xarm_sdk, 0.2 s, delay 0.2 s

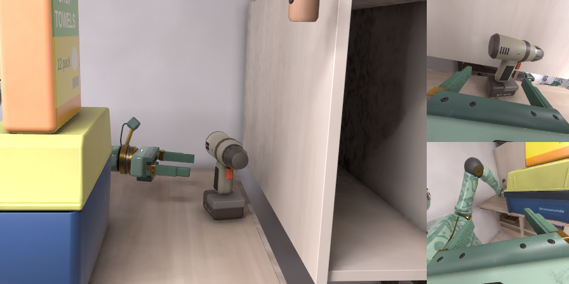R 273 -72 198, 7 99 -11, 100 -7 -1, 110. L 491 545 104, 78 62 -5, 62 -79 0, 110. Camera 1240 -251 401, -63 75 -22, 76 65 3
right.set_servo_cartesian([273.0, -72.5, 198.2, -174.6, -83.6, 80.6])
right.set_gripper_position(850)
left.set_servo_cartesian([491.3, 545.5, 104.1, 175.2, -87.0, 43.0])
left.set_gripper_position(850)

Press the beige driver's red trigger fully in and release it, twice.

right.set_servo_cartesian([273.0, -72.3, 198.2, -174.7, -83.6, 80.7])
left.set_servo_cartesian([500.2, 548.7, 104.2, 175.7, -86.5, 42.0])
